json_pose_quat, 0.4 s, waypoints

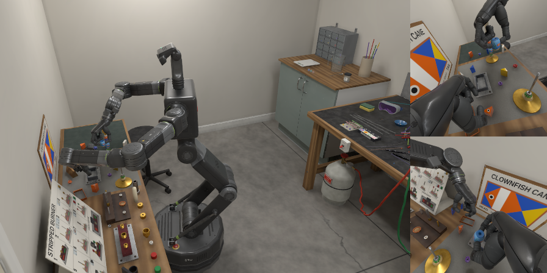R 412 175 1051, -14 38 -91, 89 45 5, 11, tips 17 29 106, 18 65 108, 6 45 64, -10 42 57, -22 41 53. L 465 307 982, -31 -14 -94, -42 91 0, 13, tips 17 -27 106, 17 -67 107, 7 -43 74, -10 -40 66, -21 -39 60. Base. Camera -12 1637 1943, -7 -86 -51, -100 9 -1
{"right": {"position": [0.412, 0.175, 1.051], "rotation": [0.162, -0.508, -0.836, -0.128], "gripper": 0.011, "thumb": [0.017, 0.029, 0.106], "index": [0.018, 0.065, 0.108], "middle": [0.006, 0.045, 0.064], "ring": [-0.010, 0.042, 0.057], "little": [-0.022, 0.041, 0.053]}, "left": {"position": [0.465, 0.307, 0.982], "rotation": [0.169, 0.213, -0.962, 0.037], "gripper": 0.013, "thumb": [0.017, -0.027, 0.106], "index": [0.017, -0.067, 0.107], "middle": [0.007, -0.043, 0.074], "ring": [-0.010, -0.040, 0.066], "little": [-0.021, -0.039, 0.060]}, "base": [0.000, 0.000, 0.000]}

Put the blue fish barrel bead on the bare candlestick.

{"right": {"position": [0.322, 0.249, 1.012], "rotation": [0.172, -0.448, -0.869, -0.119], "gripper": 0.007, "thumb": [0.017, 0.030, 0.105], "index": [0.018, 0.060, 0.106], "middle": [0.006, 0.044, 0.064], "ring": [-0.010, 0.042, 0.058], "little": [-0.021, 0.040, 0.053]}, "left": {"little": [-0.021, -0.039, 0.059]}}
